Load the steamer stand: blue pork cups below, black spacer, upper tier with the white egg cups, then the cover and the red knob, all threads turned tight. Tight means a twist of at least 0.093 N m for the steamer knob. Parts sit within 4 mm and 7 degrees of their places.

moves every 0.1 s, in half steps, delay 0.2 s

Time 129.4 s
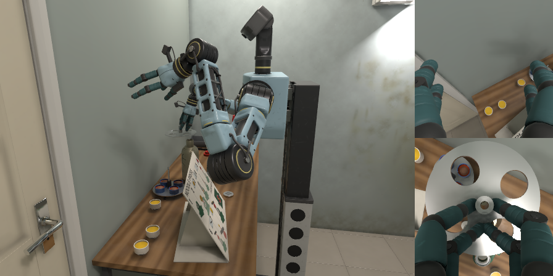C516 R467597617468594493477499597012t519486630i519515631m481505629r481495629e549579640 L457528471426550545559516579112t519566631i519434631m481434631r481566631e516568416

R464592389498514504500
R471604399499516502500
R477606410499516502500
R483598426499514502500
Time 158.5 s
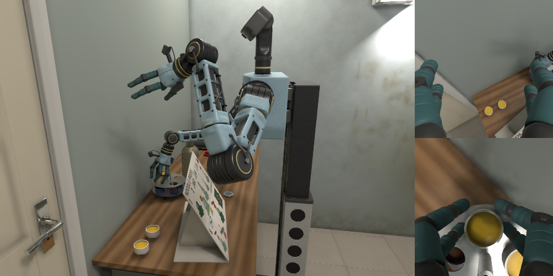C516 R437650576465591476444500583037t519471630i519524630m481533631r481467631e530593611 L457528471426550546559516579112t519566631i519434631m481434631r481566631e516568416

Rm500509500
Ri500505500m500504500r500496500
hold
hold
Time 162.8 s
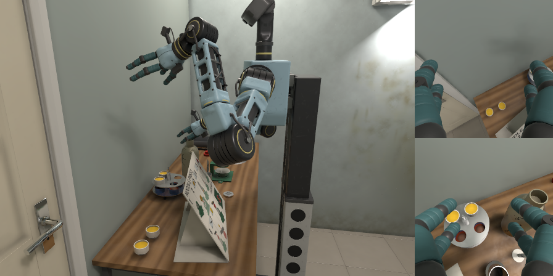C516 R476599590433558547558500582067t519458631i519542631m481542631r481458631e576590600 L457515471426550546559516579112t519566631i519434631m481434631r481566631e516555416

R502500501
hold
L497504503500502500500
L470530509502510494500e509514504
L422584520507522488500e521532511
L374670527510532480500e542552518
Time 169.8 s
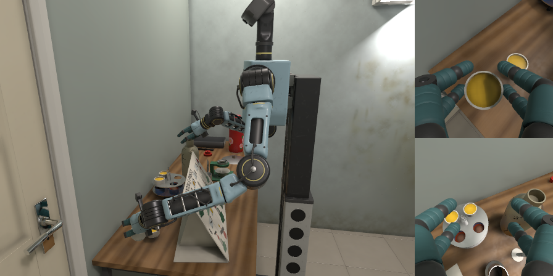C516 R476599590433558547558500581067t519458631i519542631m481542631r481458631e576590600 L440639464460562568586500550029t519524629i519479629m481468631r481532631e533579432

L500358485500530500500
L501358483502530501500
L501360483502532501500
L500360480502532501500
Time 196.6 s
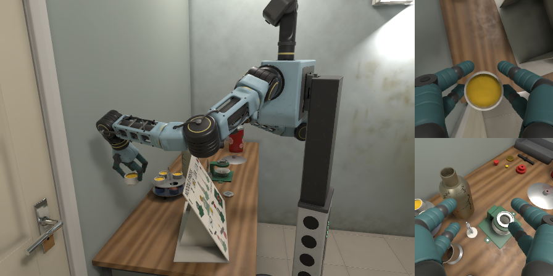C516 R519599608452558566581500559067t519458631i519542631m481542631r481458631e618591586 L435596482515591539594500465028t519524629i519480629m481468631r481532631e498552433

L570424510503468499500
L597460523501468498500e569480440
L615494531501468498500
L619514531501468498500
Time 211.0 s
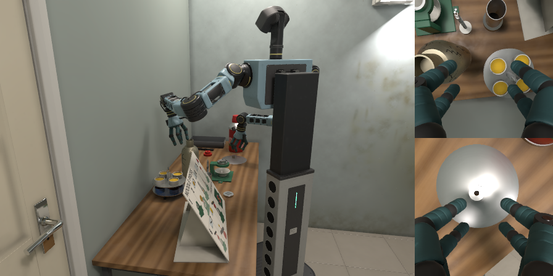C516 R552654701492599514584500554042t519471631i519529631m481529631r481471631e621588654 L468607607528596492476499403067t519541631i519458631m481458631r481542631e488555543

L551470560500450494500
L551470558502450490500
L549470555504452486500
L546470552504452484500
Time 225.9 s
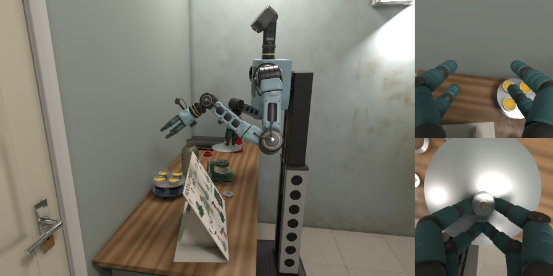C516 R533620630486599498488500599020t519481630i519518631m481502631r481493631e591588682 L462579541418557503503500600067t519542631i519458631m481458631r481542631e572584515

B504497572
B504497567
B504497562
B504497556
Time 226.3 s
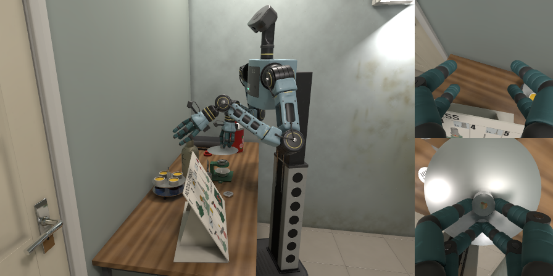C516 R527620619487599495467500594020t519481630i519518631m481502631r481493631e573588682 L477579516420557485482500598067t519542631i519458631m481458631r481542631e589584515

B503497550
B502498544
B502498538
B502499531
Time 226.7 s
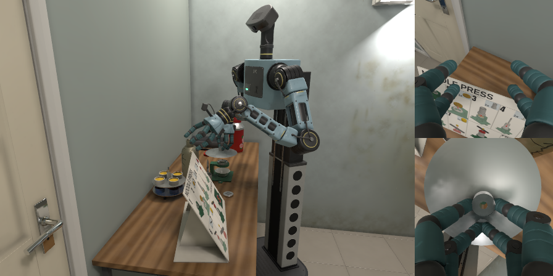C516 R524620610488599493453500588020t519481630i519518631m481502631r481493631e561588680 L491579501423557473467500594067t519542631i519458631m481458631r481542631e601584517

B502499523
B501499516
B500499509
hold
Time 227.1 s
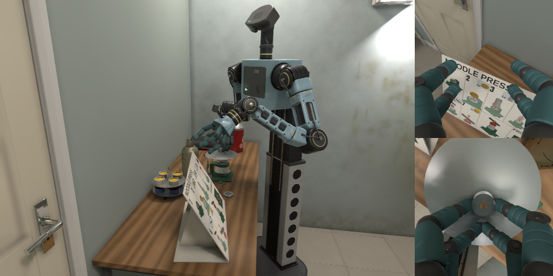C516 R524620606488599492445500584020t519481630i519518631m481502631r481493631e555588678 L499579494425557466459500591067t519542631i519458631m481458631r481542631e607584519

hold
hold
hold
R478502486
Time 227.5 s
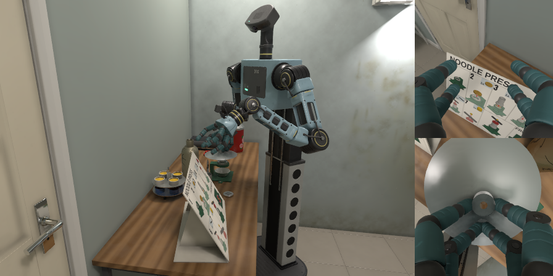C516 R524620605488599492445500583020t519481630i519518631m481502631r481493631e555588678 L500579493426557466458500591067t519542631i519458631m481458631r481542631e608584519

R452508469500498500500
R419514449500496500500
R395518434
R377514431499496502500e420518412
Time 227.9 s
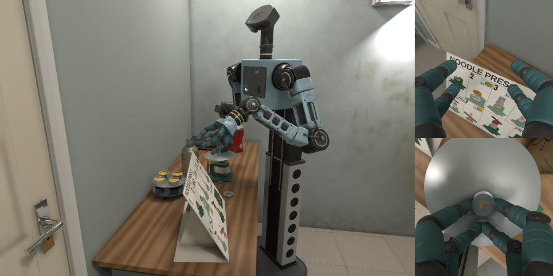C516 R519621603489599492444500583020t519481630i519518631m481502631r481493631e552590673 L501579493426557466458500591067t519542631i519458631m481458631r481542631e608584519

R369508434e411508417
R362498451497496501500
R357488468
R353484484
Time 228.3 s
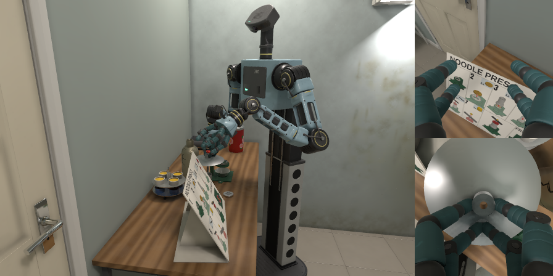C516 R500624592489599493442499582020t519481630i519518631m481502631r481493631e538592659 L500579493426557466458500591067t519542631i519458631m481458631r481542631e608584519

R351486494
R352500501499502502500
R358512503499504502500
R379522504
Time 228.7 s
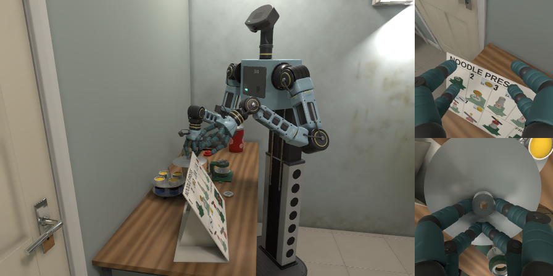C516 R477623588490599492442501581020t519481630i519518631m481502631r481493631e524589651 L500579493426557466458500591067t519542631i519458631m481458631r481542631e608584519

R404526506498504504500
R442520504
R470510505
hold
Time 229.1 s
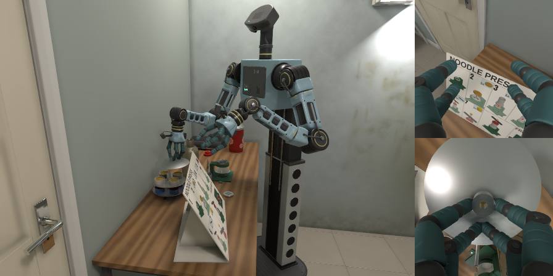C516 R457626588490599492443501582020t519481630i519518631m481502631r481493631e515585647 L500579493426557466458500591067t519542631i519458631m481458631r481542631e608584519

hold
hold
hold
R504504502501502503500
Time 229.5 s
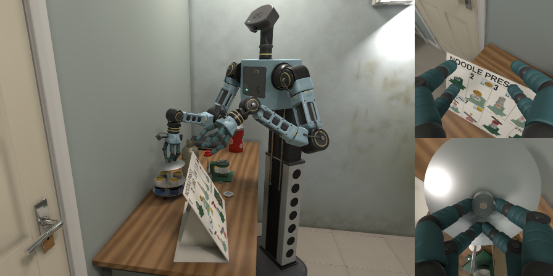C516 R455627589489599492443500582020t519481630i519518631m481502631r481493631e515585647 L500579493426557466458500591067t519542631i519458631m481458631r481542631e608584519

R504510502503502503500t500520492i500467481
R506516502
R504518502e496500505
R501520503
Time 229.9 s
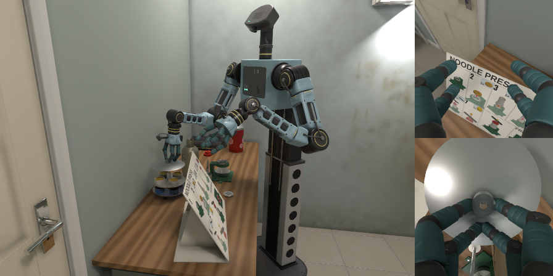C516 R455629589487599493444498583020t519481630i519518631m481502631r481493631e515585647 L500579493426557466458500591067t519542631i519458631m481458631r481542631e608584519

R501522503
R501526503
R501530503
R501534503
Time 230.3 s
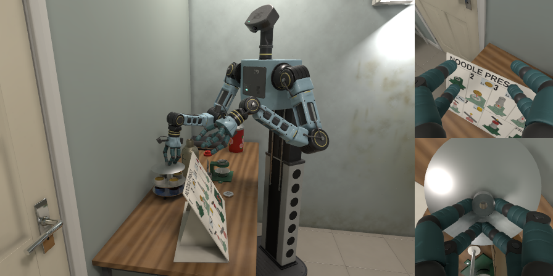C516 R455632589487599494444498583020t519481630i519518631m481502631r481493631e515585647 L500579493426557466458500591067t519542631i519458631m481458631r481542631e608585519

R501538503
R501536503
R501532503
R501522503
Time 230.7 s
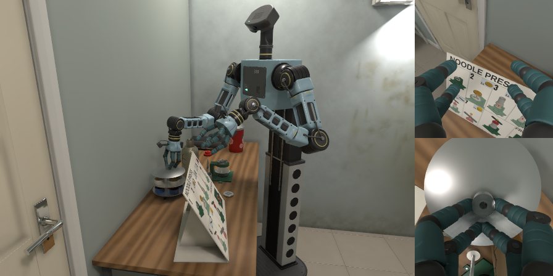C516 R455638589487599494444498583020t519481630i519517631m481502631r481493631e516586647 L500579493426557466458500591067t519542631i519458631m481458631r481542631e608585519

hold
hold
hold
hold
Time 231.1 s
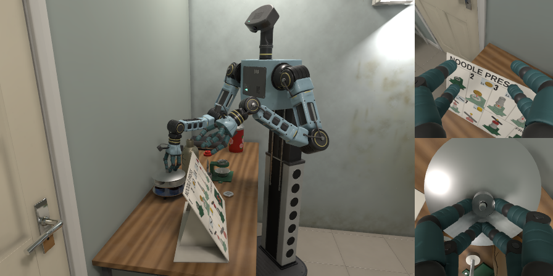C516 R455642589487599494444498583020t519481630i519517631m481502631r481493631e516586647 L500579493426557466458500591067t519542631i519458631m481458631r481542631e608585519

hold
R501500503t500515494i500474487m500475483r500525485
R501502503t500505499i500491497m500491496r500509496
Rt500499500i500501500m500501500r500499500
Rt500497500i500503500m500503500r500497500
R502500501t500496500i500505500m500505500r500495500
Rt500487500i500513500m500522499r500482500
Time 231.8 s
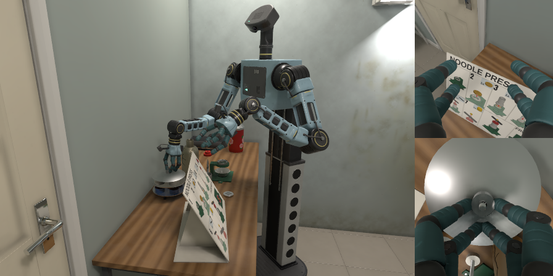C516 R455642589487599494444498583024t519479630i519519631m481504632r481491631e516586647 L500579493426557466458500591067t519542631i519458631m481458631r481542631e608585519

Ri500510500m500522500
Rt500495500i500505500
Rt500503500
hold
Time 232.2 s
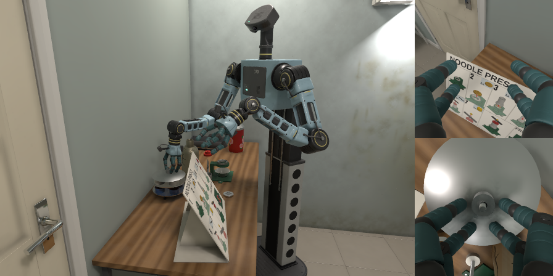C516 R455642589487599493444498583045t519468630i519529631m481522632r481476632e516586647 L500579493426557466458500591067t519542631i519458631m481458631r481542631e608585519

Ri500499500
hold
hold
R500478504500496500500
R500458511500492500500m500498499r500501499
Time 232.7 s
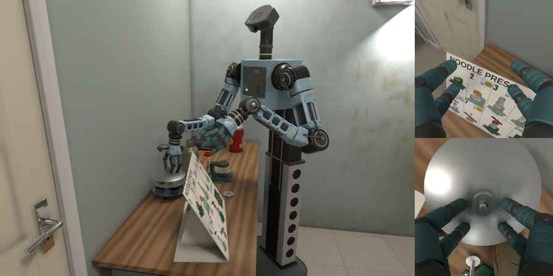C516 R455642589487599493444498583041t519472631i519529631m481527632r481472631e516586647 L500579493426557466458500591067t519542631i519458631m481458631r481542631e608585519

R494440524500482500500t500503500i500494499m500493498r500507498
R492434540501470498500t500502501i500497500m500499500r500501500
R488434554501460498500t500503500i500494499m500494499r500506499
R487436562501454498500t500500501i500500501m500502501r500498501
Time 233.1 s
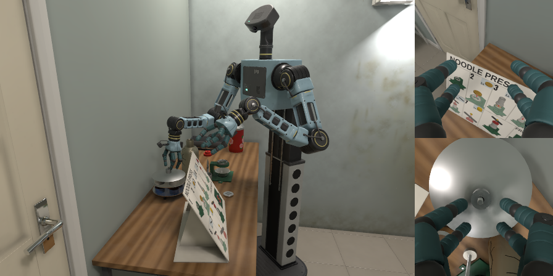C516 R455634591488599492438498578036t519474631i519526631m481524630r481476630e515586650 L500579493426557466458500591067t519542631i519458631m481458631r481542631e608585519

R487440566501452498500
R488446569503450499500
R491452572503450497500i500501500m500502500
R493456573503448497500
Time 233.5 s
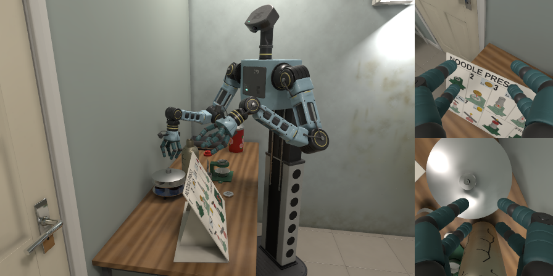C516 R452625601491599490419498559035t519474632i519525631m481525631r481475631e512584659 L500579493426557466458500591067t519542631i519458631m481458631r481542631e608585519

R496462576503450497500
R498468577503450497500t500500499
R501474581503450499500
R504480584503450497500e496474572
